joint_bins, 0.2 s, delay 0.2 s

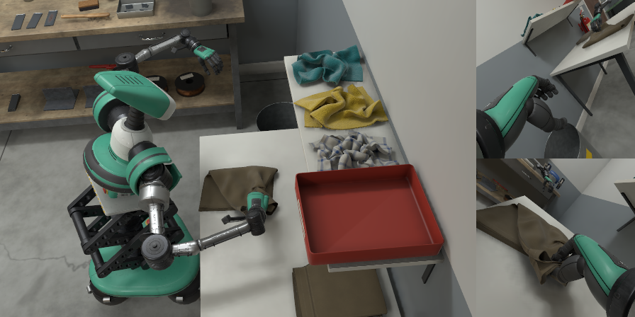R joints 124 119 -100 110 140 -72 -75, 397 -419 818, 20 31 -93, 49 79 37, 4, tips 14 35 124, 21 53 126, 4 55 126, -13 56 123, -29 57 111. L joints 109 67 -86 61 155 -79 -85, 622 356 854, 15 -47 -87, -26 83 -50, 57, tips 15 -11 124, 21 -83 125, 4 -83 125, -13 -84 122, -27 -85 109. Torso joints 84. Base. Camera -88 -1330 2241, 29 60 -74, 87 -49 -6

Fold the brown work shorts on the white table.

127 128 129 129 126 128 128 152 128 129 128 128 127 128 128 131 128 129 127 128 128 131 127 128 128 128 128 128 128 128 153 128 128 128 128 128 128 128 128 128 128 128 128 128 128 128 128 128 128 128
